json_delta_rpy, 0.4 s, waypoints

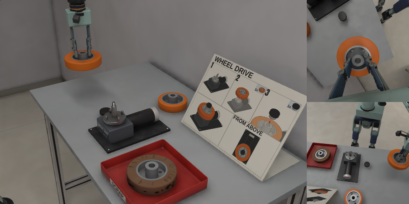R 545 348 212, 1 0 -100, -100 6 -1, 41. Base. Camera 236 -1091 779, 36 79 -49, 91 -41 0

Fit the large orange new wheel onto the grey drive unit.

{"arm": {"position": {"x": 4.6, "y": -141.8, "z": 26.0}, "rotation": {"roll": -0.1, "pitch": -0.1, "yaw": -8.2}, "grip": 0.22}}
